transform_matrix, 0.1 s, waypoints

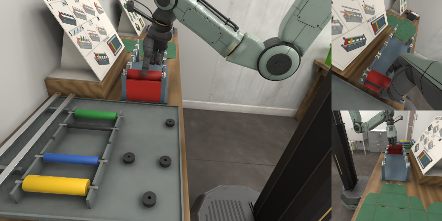R 537 -174 976, 20 29 -94, -2 -95 -30, 29, tips 19 23 149, 20 89 150, 8 53 87, -14 48 78. Base. Camera 485 516 1268, -4 -83 -55, -100 0 8
matrix: 0.979 -0.016 0.204 0.537 -0.076 -0.954 0.290 -0.174 0.190 -0.299 -0.935 0.976; gripper: 0.029; thumb: 0.019 0.023 0.149; index: 0.020 0.089 0.150; middle: 0.008 0.053 0.087; ring: -0.014 0.048 0.078
base: 0.000 0.000 0.000

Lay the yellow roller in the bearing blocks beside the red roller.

matrix: 0.980 -0.009 0.201 0.539 -0.068 -0.954 0.291 -0.165 0.189 -0.298 -0.936 1.015; gripper: 0.030; thumb: 0.020 0.023 0.149; middle: 0.008 0.052 0.089
base: 0.001 0.000 0.000
